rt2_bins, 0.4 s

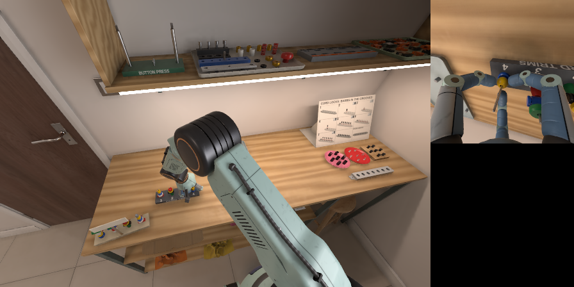R 473 243 33, 15 -23 -96, 47 87 -14, 25, tips 0 -20 132, 18 10 132, -18 10 132. Base. Camera 49 197 774, 70 -11 -71, -16 -99 0

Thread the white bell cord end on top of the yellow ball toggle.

0 139 115 172 128 128 128 217 128 128 129 128 128 129 129 127 129 128 128 128
